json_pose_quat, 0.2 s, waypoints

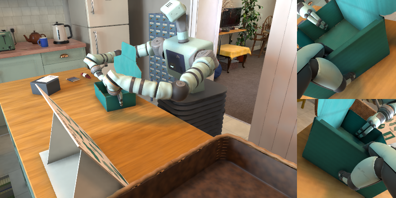R 529 -118 26, -23 19 -96, 9 98 17, 3, tips 14 38 100, 17 54 103, 6 54 105. L 544 123 25, -24 5 -97, 6 100 3, 3, tips 15 -36 100, 17 -52 105, 4 -52 103. Base. Camera 912 1093 522, -44 -80 -41, -88 48 -1
{"right": {"position": [0.529, -0.118, 0.026], "rotation": [0.118, -0.034, -0.988, -0.090], "gripper": 0.003, "thumb": [0.014, 0.038, 0.100], "index": [0.017, 0.054, 0.103], "middle": [0.006, 0.054, 0.105]}, "left": {"position": [0.544, 0.123, 0.025], "rotation": [0.120, -0.029, -0.992, -0.021], "gripper": 0.003, "thumb": [0.015, -0.036, 0.100], "index": [0.017, -0.052, 0.105], "middle": [0.004, -0.052, 0.103]}, "base": [0.000, 0.000, 0.000]}

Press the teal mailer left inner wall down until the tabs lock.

{"right": {"position": [0.530, -0.123, 0.021], "rotation": [0.122, -0.030, -0.990, -0.057], "gripper": 0.000, "thumb": [0.016, 0.057, 0.089], "index": [0.017, 0.037, 0.096], "middle": [0.004, 0.034, 0.095]}, "left": {"position": [0.545, 0.127, 0.013], "rotation": [0.120, -0.028, -0.992, -0.031], "gripper": 0.000, "thumb": [0.018, -0.060, 0.086], "index": [0.017, -0.025, 0.093], "middle": [0.004, -0.044, 0.100]}}
